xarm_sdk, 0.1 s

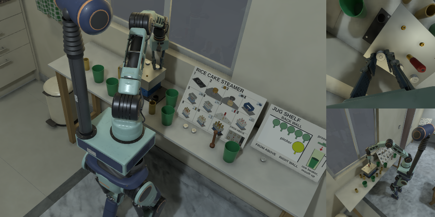R 593 223 175, 0 -1 -100, -76 66 0, 27. Base. Camera -721 -611 1308, 63 37 -69, 56 -83 6
arm.set_servo_cartesian([593.2, 223.4, 175.4, -179.9, -0.4, -130.9])
arm.set_gripper_position(169)
base.move(0.0, 0.0, 0.0)

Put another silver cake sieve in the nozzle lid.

arm.set_servo_cartesian([593.1, 222.9, 172.7, -179.9, -0.5, -130.9])
arm.set_gripper_position(0)
base.move(0.0, -0.1, 0.0)
